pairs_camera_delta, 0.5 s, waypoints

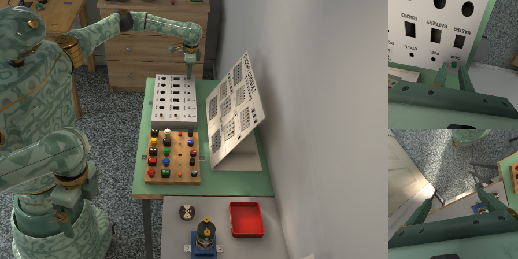R -262 191 820, -6 73 68, 26 -64 72, 110. L -24 -260 1626, -7 73 68, -2 -69 73, 27. Base. Camera 969, 5 -73 -68

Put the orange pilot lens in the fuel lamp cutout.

R: position x=+0 y=+0 z=+0 | L: position x=-7 y=+123 z=-149 rotation rx=+0.0 ry=+0.0 rz=+0.1 | base forward=+0 left=+0 turn_left=+0.0
